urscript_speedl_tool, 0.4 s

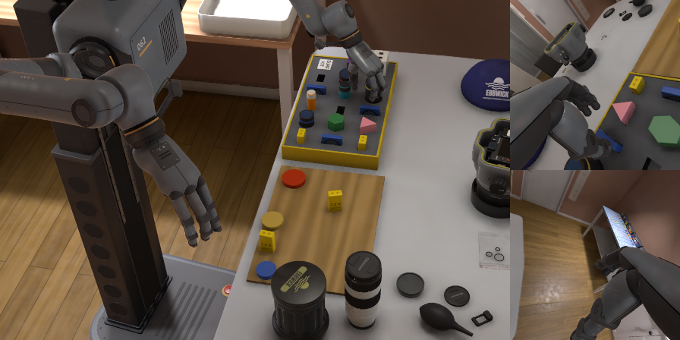R -176 917 884, -1 100 0, 64 1 -77, 96, tips 17 -13 122, 29 106 123, 6 107 125, -18 107 121. L 207 1373 1748, 0 100 0, -72 0 69, 51, tips 17 -13 124, 27 -81 125, 6 -81 125, -13 -41 66. Base. Camera 1517, -5 69 72, 100 7 0

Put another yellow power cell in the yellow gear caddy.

speedl(in_tool([0.000, 0.000, 0.000, 0.00, 0.00, 0.00]), a=5) # right
rq_move(0) # right
set_thumb([0.000, 0.000, 0.000]) # right
set_index([0.000, 0.000, 0.000]) # right
set_middle([0.000, 0.000, 0.000]) # right
set_ring([0.000, 0.000, 0.000]) # right
speedl(in_tool([0.206, -0.101, 0.023, -0.01, 0.01, 0.51]), a=5) # left
rq_move(120) # left
set_thumb([0.000, 0.000, 0.000]) # left
set_index([0.000, 0.000, 0.000]) # left
set_middle([0.000, 0.000, 0.000]) # left
set_ring([0.000, 0.000, 0.000]) # left
set_base([0.000, 0.000, 0.000])
